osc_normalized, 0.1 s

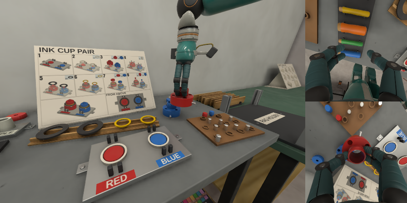R 472 -271 125, 1 -1 -100, -67 74 -1, 32, tips 0 -25 145, 12 25 146, -12 24 146. L 396 248 114, -1 2 -100, 29 -96 -2, 53, tips 0 36 146, 12 -35 146, -12 -35 146. Base. Head -23 20. Camera 193 -37 210, 86 -37 -34, -40 -92 0

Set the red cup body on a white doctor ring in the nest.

[-0.046, 0.142, 0.001, -0.004, -0.001, -0.072, 0.72, 0.000, 0.000, 0.000, 0.000, 0.000, 0.000, 0.000, 0.000, 0.000, 0.000, 0.000, 0.000, 0.000, 0.000, 0.000, 0.15, 0.000, 0.000, 0.000, 0.000, 0.000, 0.000, 0.000, 0.000, 0.000, 0.000, 0.000, 0.000, 0.000, 0.000]
